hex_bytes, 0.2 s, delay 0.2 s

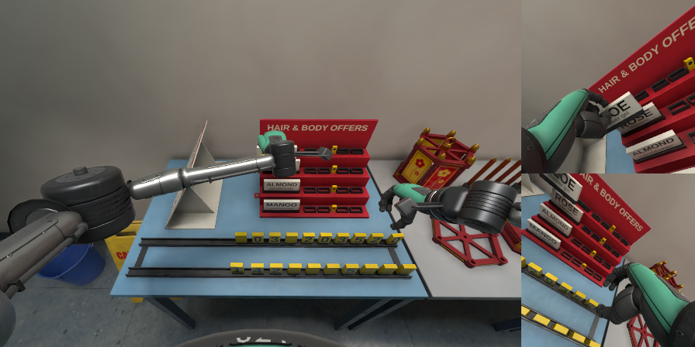R 329 463 296, 0 100 1, 0 -1 100, 35, tips 15 22 124, 23 72 125, 6 72 125, -10 40 66, -21 39 60. L 46 436 497, -4 93 37, 7 38 -92, 0, tips 19 -60 114, 22 -79 127, 6 -36 72, -10 -40 66, -22 -39 60. Base. Head 0 46. Camera 669, 0 72 69, 100 0 0

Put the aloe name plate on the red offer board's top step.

800800800800800800A2280080080080080080080080080080080080080080080084C71B8BB800800800FFF800800800800800800800800800800800800800800800800800800800800
